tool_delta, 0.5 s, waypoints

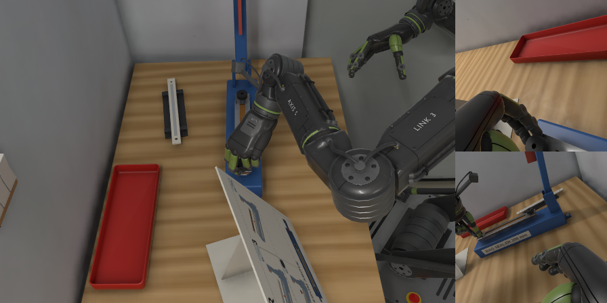R 331 706 808, -24 47 -85, -94 10 32, 96, tips 15 -12 123, 21 106 124, 4 106 125, -13 107 122, -28 104 102. L -1 750 577, 0 100 1, 68 -1 74, 18, tips 13 -29 124, 24 -63 126, 6 -61 124, -10 -40 59, -21 -39 53. Base. Camera 839, -4 78 63, 100 5 0

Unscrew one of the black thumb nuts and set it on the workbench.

R500500500t500500500 L502499499500500500514t500512500i500488500m500487500r500500502l500500502 B500500500
